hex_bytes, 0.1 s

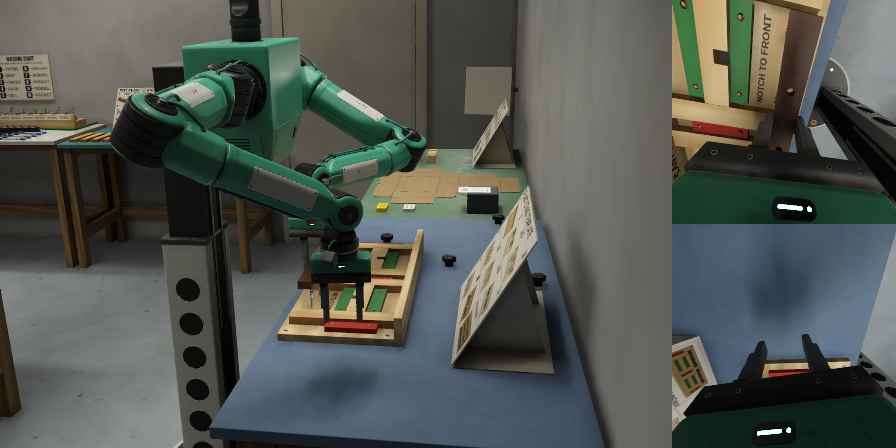R -6 567 1293, 0 100 -1, -100 0 5, 52. L -71 590 1652, 0 100 0, -98 0 18, 31. Base. Camera 681, -1 29 96, 100 3 0

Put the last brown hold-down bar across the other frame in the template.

7F98007FC8008008008737F98017FF800800800D5B84570E803
